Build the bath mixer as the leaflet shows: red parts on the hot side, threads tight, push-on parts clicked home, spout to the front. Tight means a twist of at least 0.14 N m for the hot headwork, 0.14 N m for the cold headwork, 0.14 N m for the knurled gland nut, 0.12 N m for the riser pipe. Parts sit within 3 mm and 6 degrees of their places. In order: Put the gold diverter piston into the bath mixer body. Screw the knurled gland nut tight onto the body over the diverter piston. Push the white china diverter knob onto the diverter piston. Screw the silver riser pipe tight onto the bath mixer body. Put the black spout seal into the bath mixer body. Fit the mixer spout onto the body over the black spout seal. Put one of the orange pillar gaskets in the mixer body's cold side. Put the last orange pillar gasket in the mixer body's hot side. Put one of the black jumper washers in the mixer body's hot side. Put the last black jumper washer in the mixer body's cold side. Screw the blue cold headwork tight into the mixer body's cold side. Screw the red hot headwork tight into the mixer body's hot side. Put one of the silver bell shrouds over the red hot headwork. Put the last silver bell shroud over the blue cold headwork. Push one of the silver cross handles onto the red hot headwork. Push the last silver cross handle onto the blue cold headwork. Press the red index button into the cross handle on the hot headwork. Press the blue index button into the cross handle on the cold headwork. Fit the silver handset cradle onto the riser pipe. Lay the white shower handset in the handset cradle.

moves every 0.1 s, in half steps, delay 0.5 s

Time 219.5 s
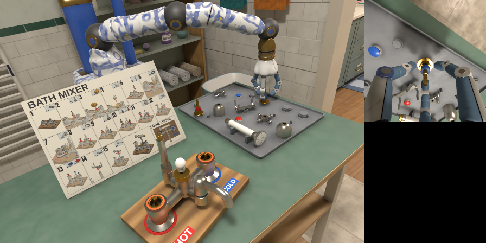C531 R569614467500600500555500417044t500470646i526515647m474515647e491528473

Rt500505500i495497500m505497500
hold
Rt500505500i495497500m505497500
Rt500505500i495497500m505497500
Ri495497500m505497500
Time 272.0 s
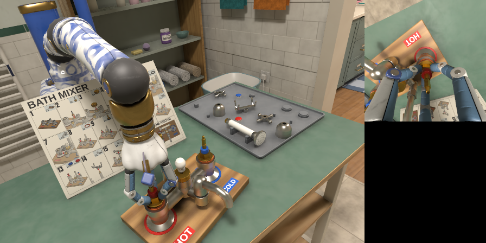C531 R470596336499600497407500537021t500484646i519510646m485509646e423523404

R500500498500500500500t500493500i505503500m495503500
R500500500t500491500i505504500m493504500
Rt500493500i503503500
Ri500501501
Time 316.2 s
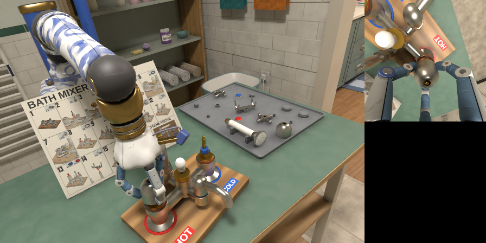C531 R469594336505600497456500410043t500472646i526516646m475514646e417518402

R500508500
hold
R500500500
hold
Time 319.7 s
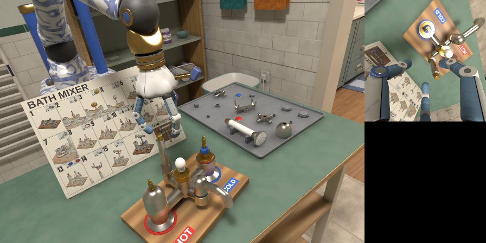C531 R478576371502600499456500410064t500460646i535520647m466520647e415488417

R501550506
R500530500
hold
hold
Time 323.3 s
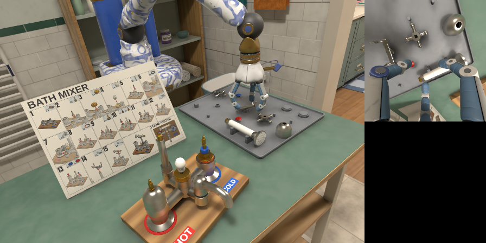C531 R544599429500600500456500410064t500460646i535520647m466520647e482492460

hold
hold
hold
hold
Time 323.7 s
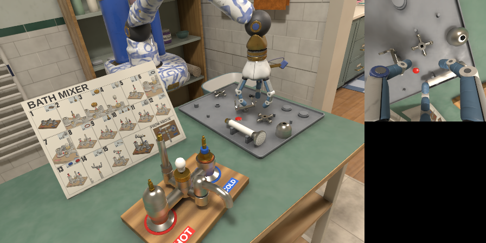C531 R550599432500600500456500410064t500460646i535520647m466520647e489492464

R512502487500518500500t500501500i498499500m502499500
R523504473500538500500t500506499i492495498m507495498
R532506465500550500500t500502500i497498500m502498500
R533506462500554498500t500507499i492495498m508495498
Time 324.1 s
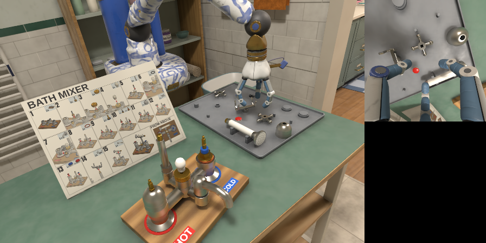C531 R549599432500600500456500410064t500460646i535520647m466520647e489492464

R533506461500556498500t500498501i503502501m497502501
R533506461500556498500
R535508460498556498500
R533508461498556498500
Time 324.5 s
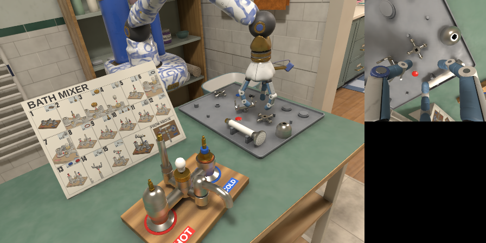C531 R553600428500600500440500420056t500463646i531518646m469518646e491495464

R530510465500550498500
R524514470500542500500
R520520477498532500500
R515522485498522498500
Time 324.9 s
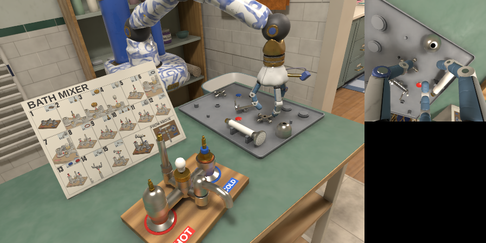C531 R560601420500600500413501451058t500463647i531518647m468518646e498505463

R507514492500512498500
hold
hold
hold
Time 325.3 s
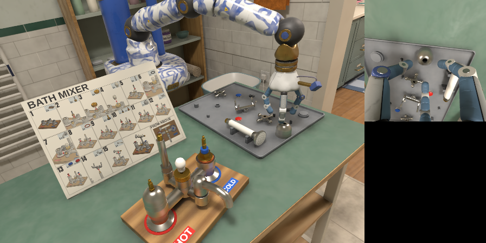C531 R566604412500600500401500485060t500462647i533519647m467519647e504518462

R502514500498498500500
R502532500
R500546500
R500550500
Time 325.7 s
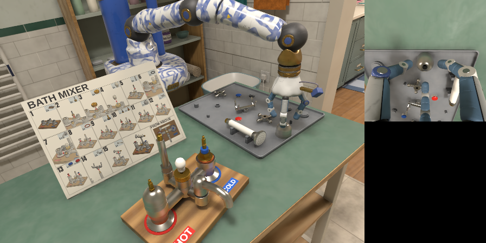C531 R567607411501600500400501493060t500462647i533519647m467519647e506524462

R500542500500500500500
R500528500
R500512500
hold
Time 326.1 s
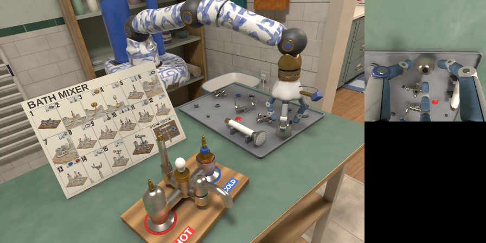C531 R567611411500600499400500492060t500462647i533519647m467519647e507526462

R500500500
Rt500506500i495497500m504498500
hold
Rt500506500m504497500
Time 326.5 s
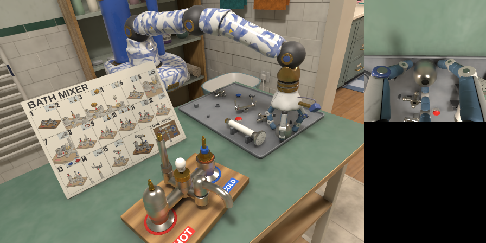C531 R567619411500600499400500492060t500462647i533519647m467519647e507533461

Rt500506500i495497500m504497500
Rt500506500i495497500m504497500
Rt500501500i495497500m504498500
Ri500500499m501500500
Rt500508497i491494496m508496497
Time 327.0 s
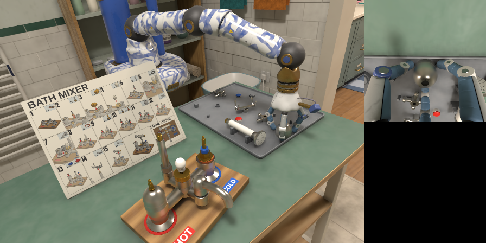C531 R567619411500600499400500492053t500466647i530517647m469518647e507533461

R500492500t500515495i484490493m515492494
R500476500t500520492i478487489m521488490
R500464500t500518493i478487490
R498464500
R498474500
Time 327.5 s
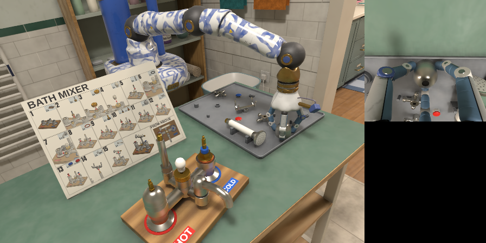C531 R567619411500600499400500492046t500469647i527516647m473515647e507533461

R500486500
hold
hold
hold
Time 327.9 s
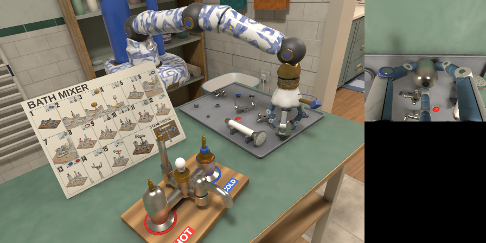C531 R567615411500600499400500492043t500472646i525516646m474515646e507530461

hold
R498474498
R491448494
R467432480500504500500
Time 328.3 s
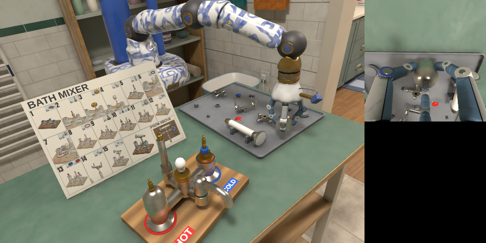C531 R567612411500600499400500492043t500472646i525516646m474515646e507527462

R444432467500508500500e461436481
R427438456500512500500e450438476
R418450450500512500500
R415458446500512502500
R413462447500514502500
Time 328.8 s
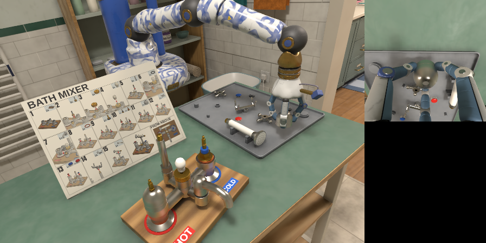C531 R567606410500600499400500492043t500472646i525516646m474515646e506524462

R413466447500514500500
R413466447500512500500i480486491
R413466445500512500500
R413466445500514500500
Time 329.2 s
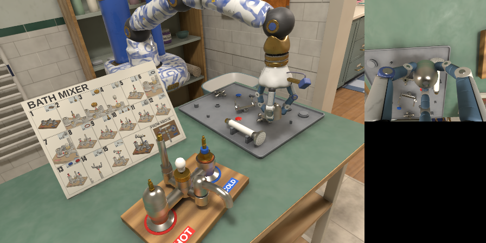C531 R552594401501600498400501500042t500472646i525516646m474515646e496510458

R413466447500514500500
R413466445500512500500
R413472445500512500500
R416484448500514502500
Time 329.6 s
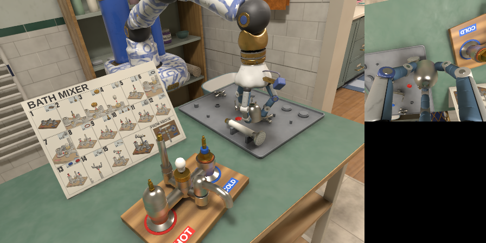C531 R534586390501600498400501509042t500472646i525515646m474515646e486503454

R435518460500510502500
R458548474500506500500
R481558488
R495548497
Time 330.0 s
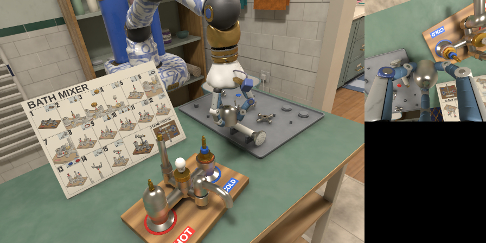C531 R515579378501600498402501519042t500472646i526515646m475515646e476502450

R500528500
hold
hold
hold
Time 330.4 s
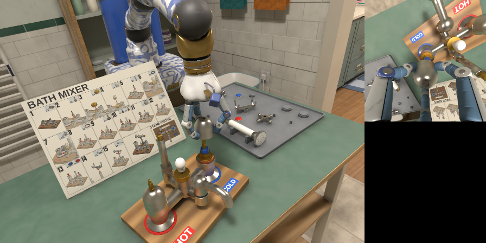C531 R500582369501600499404501527042t500472646i526515646m475515646e471507445

hold
hold
R500498502
hold
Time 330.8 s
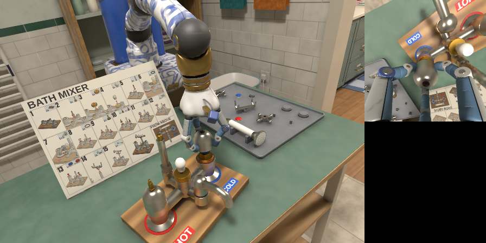C531 R499589368501600499404501527042t500472646i526515646m475515646e471509444

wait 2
R500504502
R500508502498500500500
R500510502m519487491e496496499
R500510500e495502497
R498512500e497504496
